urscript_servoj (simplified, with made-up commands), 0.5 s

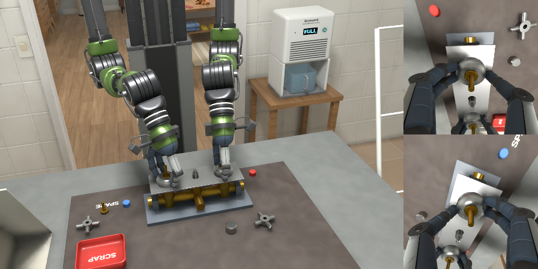R joints -15 11 97 8 -68 169, 576 -76 114, 0 0 -100, -90 -43 0, 43, tips 0 -30 144, 12 31 146, -12 30 146. L joints -18 11 97 -7 -68 -169, 575 73 115, 0 0 -100, 99 -13 0, 45, tips 0 33 146, 12 -29 147, -12 -29 146. Torso joints 790. Base. Camera 1346 -131 693, -84 17 -51, 22 98 -4
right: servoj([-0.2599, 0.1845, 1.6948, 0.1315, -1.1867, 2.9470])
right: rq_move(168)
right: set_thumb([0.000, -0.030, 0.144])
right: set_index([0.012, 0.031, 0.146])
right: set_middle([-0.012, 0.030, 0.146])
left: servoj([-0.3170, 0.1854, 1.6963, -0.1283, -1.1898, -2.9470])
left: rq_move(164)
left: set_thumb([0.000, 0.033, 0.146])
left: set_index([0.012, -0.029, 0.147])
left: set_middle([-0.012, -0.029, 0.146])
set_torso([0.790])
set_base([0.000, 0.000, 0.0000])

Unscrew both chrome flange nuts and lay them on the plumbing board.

right: servoj([-0.2191, 0.2028, 1.6738, 0.3420, -1.2625, 2.6175])
right: rq_move(200)
right: set_thumb([0.000, -0.010, 0.138])
right: set_index([0.012, 0.014, 0.142])
right: set_middle([-0.012, 0.014, 0.142])
left: servoj([-0.3568, 0.2078, 1.6680, -0.3363, -1.2615, -2.6245])
left: rq_move(201)
left: set_thumb([0.000, 0.009, 0.139])
left: set_index([0.012, -0.014, 0.143])
left: set_middle([-0.012, -0.011, 0.142])
set_base([0.000, 0.000, 0.0001])
